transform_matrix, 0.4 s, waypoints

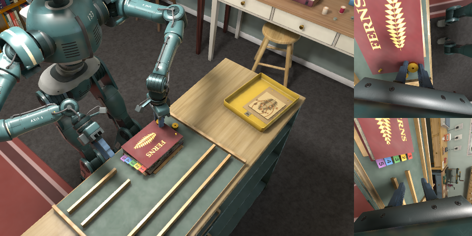R 484 -232 122, 79 0 -61, 61 0 79, 43. L 488 26 72, 0 0 -100, -93 38 0, 26. Base. Camera 1084 -568 1085, -42 49 -76, 76 64 0
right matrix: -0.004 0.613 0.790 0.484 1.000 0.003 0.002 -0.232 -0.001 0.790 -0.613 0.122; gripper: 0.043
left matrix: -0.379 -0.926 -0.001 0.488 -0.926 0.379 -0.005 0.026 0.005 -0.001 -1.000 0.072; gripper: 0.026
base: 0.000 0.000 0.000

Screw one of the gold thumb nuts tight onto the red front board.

right matrix: 0.000 0.613 0.790 0.484 1.000 0.001 0.000 -0.232 -0.001 0.790 -0.613 0.122
left matrix: -0.954 -0.299 -0.003 0.487 -0.299 0.954 -0.003 0.025 0.004 -0.002 -1.000 0.071; gripper: 0.021
